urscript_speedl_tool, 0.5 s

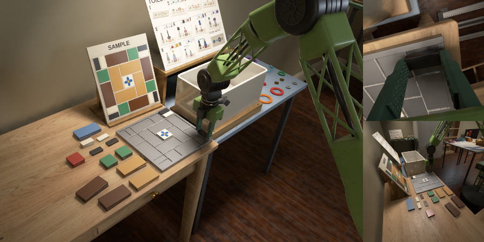R 170 853 1041, 0 100 0, 71 0 -71, 45. Base. Camera 890, 6 61 79, 100 -10 0

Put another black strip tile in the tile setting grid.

speedl(in_tool([0.001, -0.001, 0.031, -0.02, 0.00, 0.00]), a=5)
rq_move(168)
set_base([0.000, 0.000, 0.000])
